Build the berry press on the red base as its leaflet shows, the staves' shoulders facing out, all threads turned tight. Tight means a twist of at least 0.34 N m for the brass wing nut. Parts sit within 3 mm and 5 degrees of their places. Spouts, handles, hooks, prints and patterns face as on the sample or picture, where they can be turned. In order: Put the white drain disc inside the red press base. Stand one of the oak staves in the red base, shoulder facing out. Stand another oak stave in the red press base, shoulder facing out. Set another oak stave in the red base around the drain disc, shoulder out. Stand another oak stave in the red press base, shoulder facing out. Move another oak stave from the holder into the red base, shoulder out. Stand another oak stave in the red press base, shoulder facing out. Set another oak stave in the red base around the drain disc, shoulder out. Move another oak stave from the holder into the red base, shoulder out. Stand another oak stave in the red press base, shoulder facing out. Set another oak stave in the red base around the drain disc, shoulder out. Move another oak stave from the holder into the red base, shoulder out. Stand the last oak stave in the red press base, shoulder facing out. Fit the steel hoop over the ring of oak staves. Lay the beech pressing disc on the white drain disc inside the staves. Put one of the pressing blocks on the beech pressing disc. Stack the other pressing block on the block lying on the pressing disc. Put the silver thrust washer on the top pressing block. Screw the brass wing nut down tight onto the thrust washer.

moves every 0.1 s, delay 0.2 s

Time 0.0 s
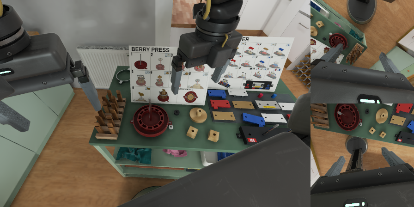C551 R522564315500600500594500535110e584496330 L455554285500600500407500464110e395480259 E479551

hold
R500498500 L500498500
R500492500e500492500 L500492500e500492500
R500484500e500483500 L500484500e500483500
R500477499e500477500 L500477499e500478500
R500473499e500476498 L500473499e501476498
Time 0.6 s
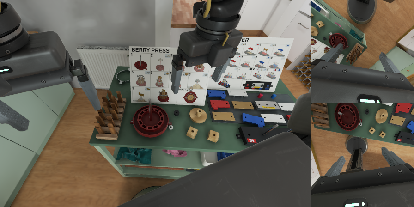C551 R522563315500600500594500535110e584497330 L455554285500600500407500464110e395481259 E479551

R500474499e500477498 L500474500e501477497
R500478500e500479499 L500478500e500479499
R500480500e500480501 L500480500e500480501
R500480501e500480501 L500480500e500480501
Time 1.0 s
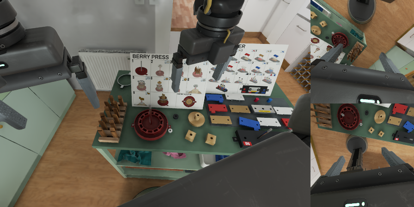C551 R522562315500600500594500535110e584495329 L454552285500600500407500464110e395479258 E479551

R500480500e500480500 L500480500e500479500
R500480500e500479500 L500480500e500479500
R500482499e499480501 L500482499e499480502
R500488499e499484503 L500488499e499484504
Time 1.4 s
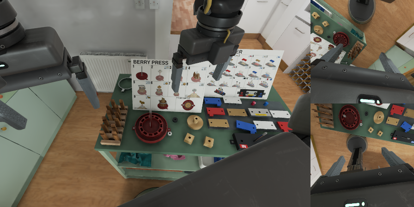C551 R522562315500600500594500535110e584496329 L455552285500600500407500464110e395480258 E479551

hold
hold
hold
hold
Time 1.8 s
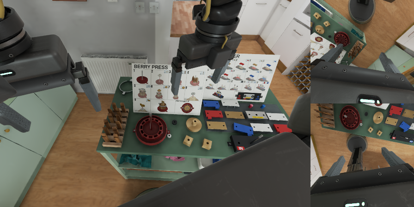C551 R522564315500600500593500535110e584496330 L455555285500600500407500464110e395480260 E479551

hold
L500499499 B500500501
R500499500 B500500505
B500500512
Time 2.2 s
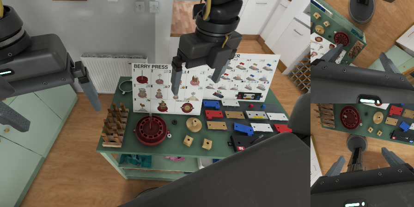C551 R522564315500600500594500535110e584496330 L455554285500600500407500464110e395480259 E479551

B500500521
R498500500 B500500528
B500500535
B500500542
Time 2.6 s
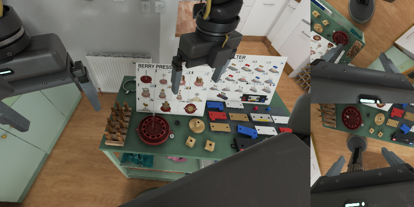C551 R522564315500600500594500535110e585496329 L454554285500600500407500464110e395480260 E479551

L499500499 B500500549
B500500556
B500500561
B500500566
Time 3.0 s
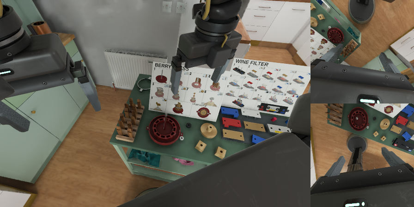C551 R522564315500600500594500535110e586496328 L454554285500600500407500464110e395480261 E479551

B500500571
B500500574
R499499499 L499499499 B500500577
B500500580
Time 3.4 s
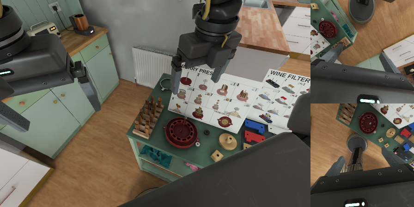C551 R522564315500600500594500535110e587496327 L454554285500600500407500464110e396480262 E479551

B500500582
L500500499 B500500584
B500500584
B500500584
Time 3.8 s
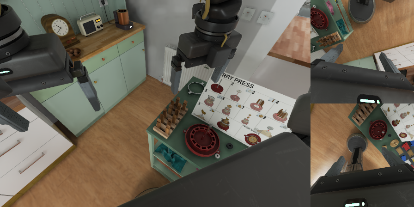C551 R522564315500600500594500535110e587496327 L454554285500600500407500464110e396480262 E479551

B500500583
B500500581
B500500580
B500500575
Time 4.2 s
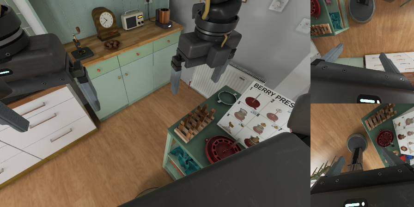C551 R522564315500600500594500535110e587496327 L454554285500600500407500464110e396480262 E479551

B500500571
B500500567
B500500562
B500500556
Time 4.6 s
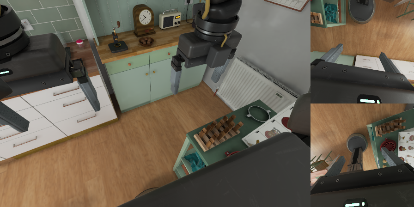C551 R522564315500600500594500535110e587496328 L454554285500600500407500464110e396480262 E479551

B500500551
B500500544
L501500500 B500500537
R501500500 B500500530
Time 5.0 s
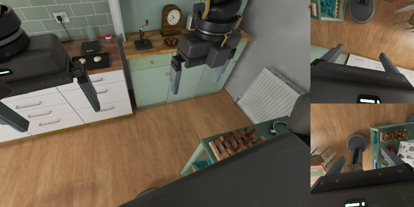C551 R522564315500600500594500535110e584496330 L454554285500600500407500464110e395480259 E479551

B500500523
B500500515
R502500500 B500500507
B505500502
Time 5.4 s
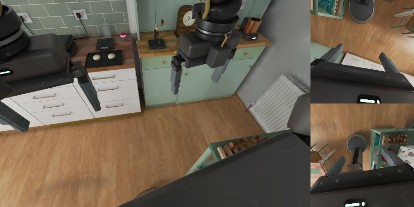C551 R522564315500600500594500535110e585496330 L454554285500600500407500464110e395480260 E479551

B517500502
B531500505
B544500508
B553501509
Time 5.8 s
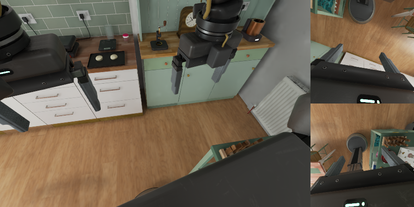C551 R522563316499600501594500535110e584496331 L454554285500600501407500464110e394480260 E479551

B559501511
B558501510
L501499498 B554500508
B546500507
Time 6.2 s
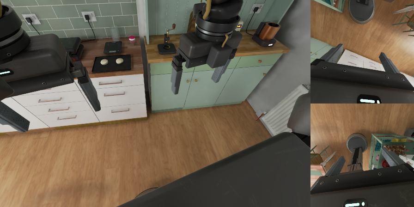C551 R523564315500600500594500535110e586496325 L454554285500600500407500464110e396480255 E479551

B534500506
B519500504
B506500500
B503500497
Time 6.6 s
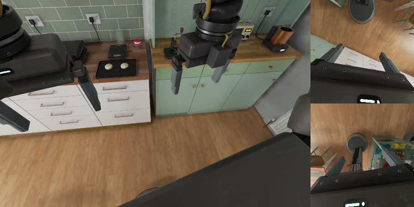C551 R523564315500600500594500535110e585496327 L455554285500600499407500464110e395480257 E479551

B506500492
B511500487
B515500482
B519500478
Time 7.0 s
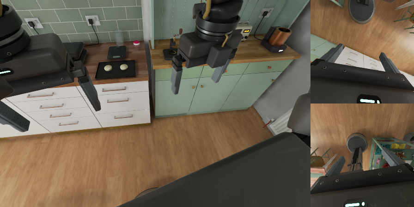C551 R522563316500600501594500535110e583496332 L454554285500600501407500464110e394480260 E479551

B523500474
B527499470
L502499498 B530499465
B533499462
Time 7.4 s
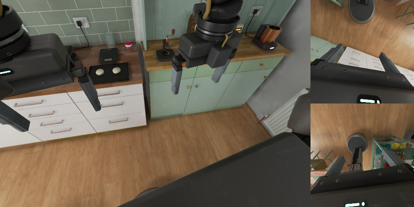C551 R523564315500600500594500535110e584496329 L455554285500600500407500464110e395480256 E479551

B537499459
R500501503 B541498454
B545498449
B547498447
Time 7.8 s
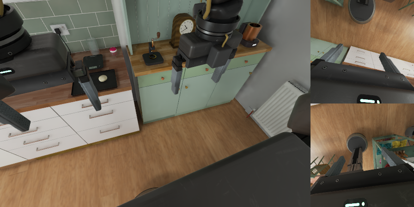C551 R522564315500600500594500535110e583496330 L455554285500600500407500464110e395480256 E479551

B550497444
B553497440
B557497438
B559496435
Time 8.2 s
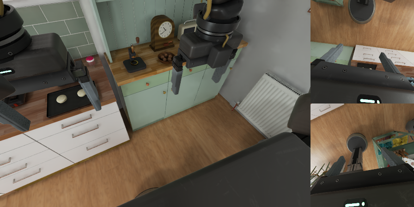C551 R523564315500600500594500535110e583496329 L455554285500600500407500464110e395480254 E479551

B561496431
B563496430
L502500501 B566496428
B568495424
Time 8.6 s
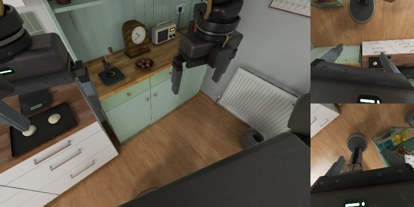C551 R523564315500600500594500535110e583496329 L455554285500600500407500464110e396480254 E479551

B569495422
B570494421
B572494420
R502500500 B574494419
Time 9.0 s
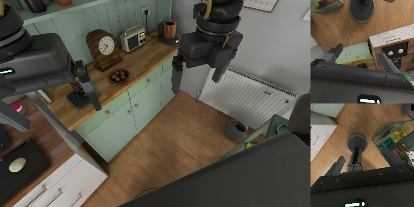C551 R523564315500600500594500535110e583496329 L455554285500600500407500464110e396480253 E479551

B574494420
B575494417
B576494416
B576493416
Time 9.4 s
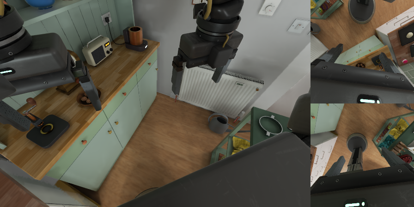C551 R523564315500600500594500535110e583496329 L455554285500600500407500464110e396480252 E479551

B575493416
B576493416
B575494419
B575494418
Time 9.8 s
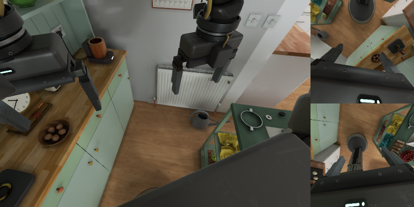C551 R523564315500600500594500535110e583496329 L455554285500600500407500464110e396480252 E479551

B575493417
B574493418
B573494422
B572494423
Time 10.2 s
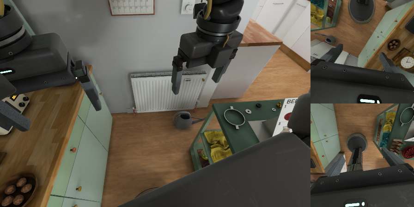C551 R523564315500600500594500535110e583496329 L455554285500600500407500464110e396480252 E479551

B569494424
B568494427
B567495430
B565495432
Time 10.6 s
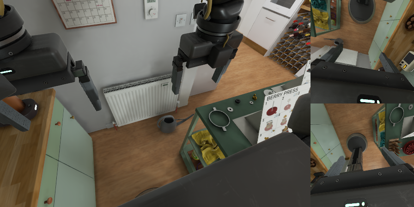C551 R523564315500600500594500535110e583496328 L455554285500600500407500464110e396480252 E479551

B561496435
B560496438
B558496441
B555497443
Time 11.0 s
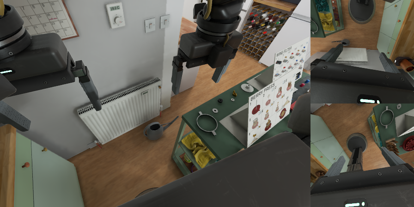C551 R523564315500600500594500535110e583496328 L455554285500600500407500464110e396480253 E479551

B552497447
B548498450
B546498452
B543498456
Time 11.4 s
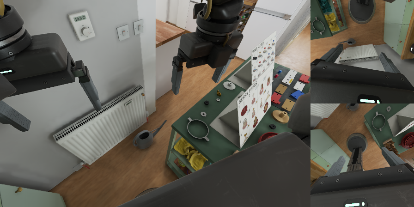C551 R523564315500600500594500535110e583496329 L455554285500600500407500464110e395480254 E479551

B539498460
B536499464
R500500499 B532499469
B529499471
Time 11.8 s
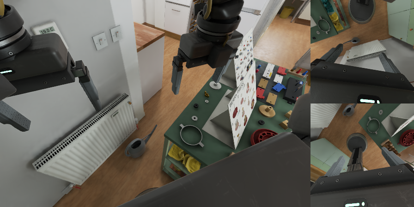C551 R523564315500600500594500535110e584496329 L455554285500600500407500464110e395480256 E479551

B525499475
B522500480
L500500498 B518500484
L499500498 B514500486
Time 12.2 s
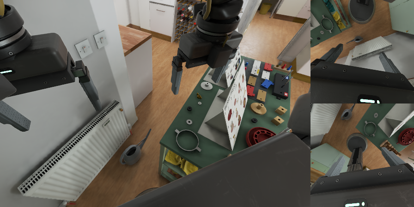C551 R523564315500600500594500535110e584496329 L455554285500600500407500464110e395480257 E479551

R499499498 B510500488
B506500492
hold
B500500492
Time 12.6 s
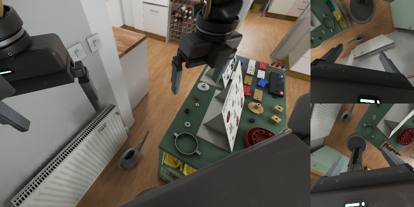C551 R522564315500600500594500535110e584496329 L455554285500600500407500464110e395480258 E479551

B500500482
B500500470
R502501501 B500500460
B500500450
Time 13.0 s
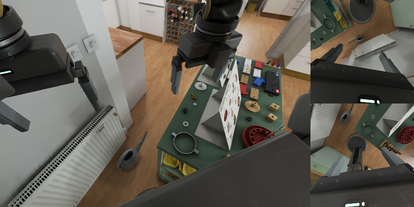C551 R522564315500600500594500535110e583496331 L455554285500600500407500464110e395480259 E479551

R503500501 B501500442
L502499500 B500500435
B500500430
B500500425
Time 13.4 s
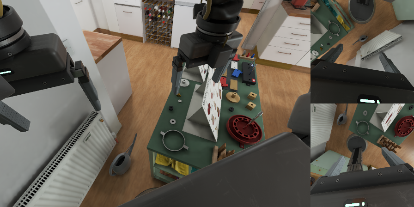C551 R523564315500600500594500535110e582496332 L455554285500600500407500464110e394480256 E479551

B500500422
B500500421
B500500421
B500500424
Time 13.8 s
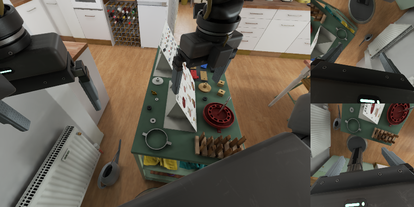C551 R523564315500600500594500535110e581496332 L455554285500600500407500464110e394480256 E479551

B500500428
B500500434
B500500441
B500500448
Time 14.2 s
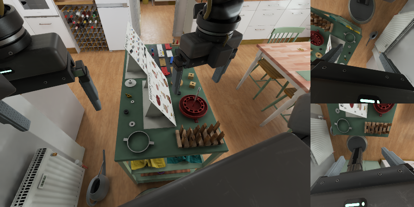C551 R523564315500600500594500535110e581496332 L455554285500600500407500464110e394480257 E479551

B500500458
B500500468
B500500479
R498500499 B500500490
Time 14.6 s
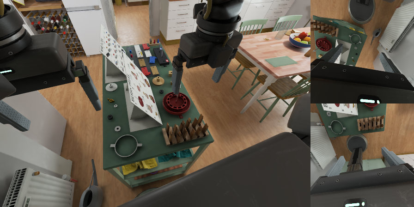C551 R523564315500600500594500535110e583496331 L455554285500600500407500464110e394480258 E479551

L498500499
hold
hold
hold
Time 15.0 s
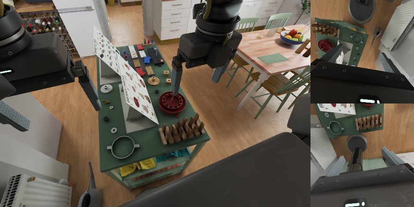C551 R522564315500600500594500535110e584496330 L455554285500600500407500464110e395480259 E479551

hold
hold
B500500496
B500500488
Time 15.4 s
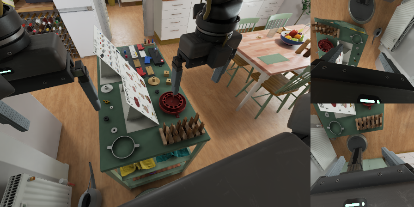C551 R523564315500600500594500535110e584496330 L455554285500600500407500464110e395480259 E479551

B500500477
B500500466
R503500500 B500500457
L503500501 B500500448
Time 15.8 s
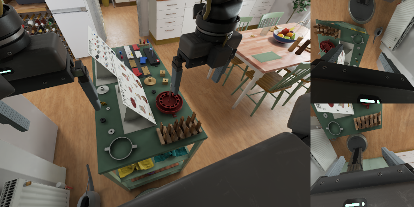C551 R523564315500600500594500535110e583496331 L455554285500600500407500464110e395480258 E479551

B500500441
B500500434
B500500429
B500500425
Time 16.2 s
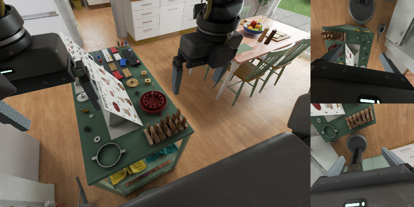C551 R523564315500600500594500535110e581496332 L455554285500600500407500464110e394480257 E479551

B500500422
B499500420
B499500419
R501500499 L501499499 B500500420
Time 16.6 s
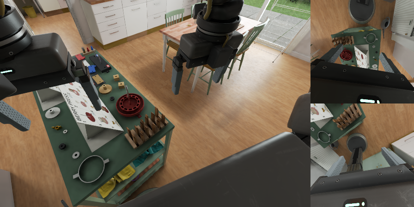C551 R523564315500600500594500535110e581496332 L455554285500600500407500464110e394480256 E479551

B500500423
B500500428
B500500432
B500500437
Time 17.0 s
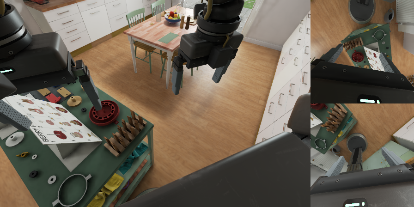C551 R523564315500600500594500535110e581496332 L455554285500600500407500464110e394480257 E479551

B500500445
B500500454
L499500499 B499500464
B499500473
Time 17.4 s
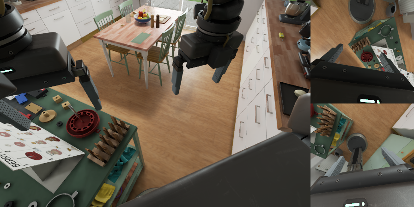C551 R523564315500600500594500535110e582496331 L455554285500600500407500464110e394480258 E479551

R498499499 B500500483
R497499499 L498500499
hold
hold
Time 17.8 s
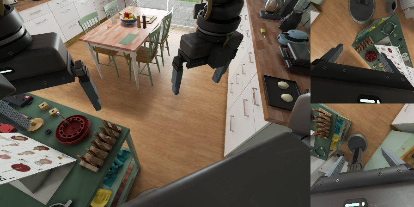C551 R523564315500600500594500535110e584496330 L455554285500600500407500464110e394480259 E479551

hold
R501500500
hold
hold
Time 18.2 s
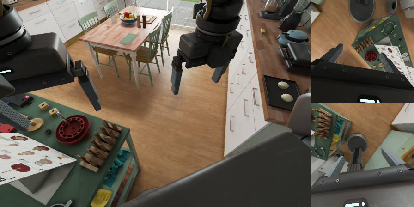C551 R523564315500600500594500535110e584496330 L455554285500600500407500464110e395480259 E479551

hold
hold
E507499
E529498
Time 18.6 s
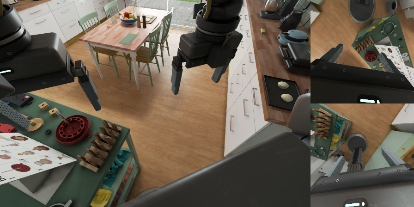C551 R523564315500600500594500535110e584496330 L455554285500600500407500464110e395480259 E479551

E560495
E594492
E621490
E637489
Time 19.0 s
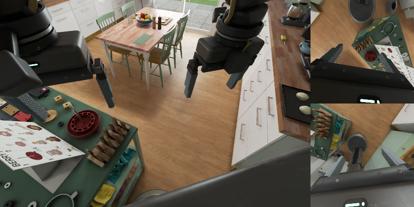C550 R534564310500600500598500521110e597496316 L463554291500600500402500478110e400480274 E488551

E640488
E628489
E604491
E570494
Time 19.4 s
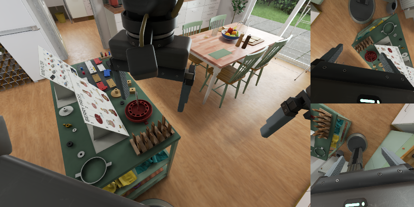C547 R571565277500600500594500465110e627497247 L500555299500600500406500535110e438481319 E520548

hold
hold
hold
hold
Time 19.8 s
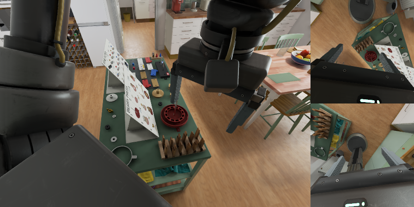C546 R581565252500600500579500439110e625497208 L519556295500600500421500561110e466482332 E538546

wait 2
L499500501500500500460
L496502505500497500460
L491504511501494500460
L484507521502490501460e482502508
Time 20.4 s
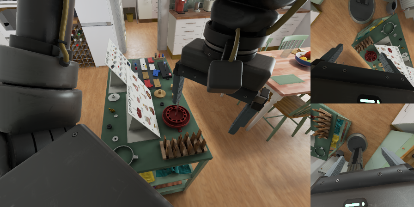C546 R581565251500600500578500438110e625497206 L520556295500600500421500562110e467482333 E538546

L478510529503486501460e472500506
L472513536503483500470e466503510
L468514541504481500500e464508514
L467515544504479500500e462506509
